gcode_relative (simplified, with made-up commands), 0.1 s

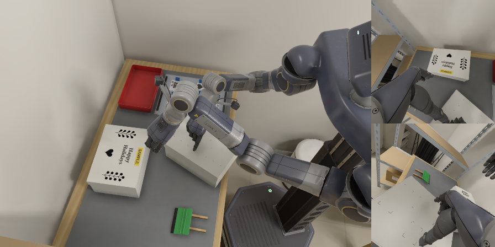R 394 -210 160, 0 0 -100, 64 77 0, 69, tips 15 -12 123, 15 101 125, 6 44 74, -10 40 66, -21 39 60. L 540 -164 328, -22 -31 -92, -89 -33 32, 96, tips 15 12 123, 21 -101 126, 4 -106 125, -13 -107 122, -28 -104 102. Base. Camera 587 379 1209, -12 -53 -84, -98 21 1

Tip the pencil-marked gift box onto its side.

T1 G91 G1 X-0.3 Y-4.1 Z1.2 A-0.2 B0.3 C-0.7 S67.3
T1 M100 (thumb) 0.1 5.0 0.5
T1 M100 (index) 0.0 -4.1 0.9
T2 G91 G1 X-3.0 Y0.6 Z0.1 A0.2 B-0.5 C-0.5 S96.0
